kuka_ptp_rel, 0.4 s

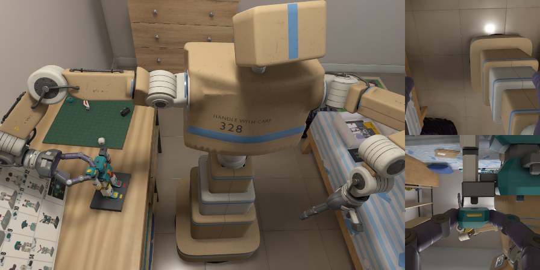R joints 167 76 134 68 -25 105 -79, 181 -514 1033, 11 95 -30, -99 12 4, 25, tips 0 -20 145, 0 21 146. L joints 114 32 -100 117 -84 19 -96, 346 220 1026, 0 0 -100, 0 -100 0, 126, tips 0 75 146, 0 -74 147. Torso joints 528. Base. Camera 615 -227 1784, -61 9 -79, 6 100 7

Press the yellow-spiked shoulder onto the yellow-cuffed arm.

R: PTP_REL {A1 -0.33, A2 0.54, A3 0.42, A4 0.06, A5 0.37, A6 -0.60, A7 0.36}
R: GRIP(9.8)
